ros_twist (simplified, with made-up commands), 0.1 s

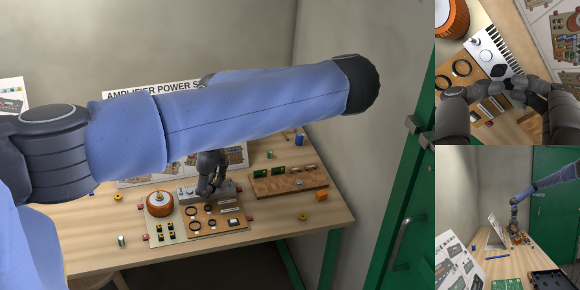R 509 -603 34, 4 -4 -100, 77 -64 6, 9, tips 0 -17 158, 15 15 159, -15 15 159. Base. Camera -591 -313 1180, 73 -21 -65, -27 -96 -1

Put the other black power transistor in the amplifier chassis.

twist: {linear: {x: 0.003, y: -0.009, z: 0.071}, angular: {x: 0.04, y: -0.03, z: 0.09}}
gripper: {position: 0.017}
thumb: {thumb_x: 0.000, thumb_y: 0.000, thumb_z: 0.000}
index: {index_x: 0.000, index_y: 0.012, index_z: 0.000}
middle: {middle_x: 0.000, middle_y: 0.011, middle_z: -0.002}
cmd_vel: {linear: {x: 0.000, y: 0.000}, angular: {z: 0.00}}
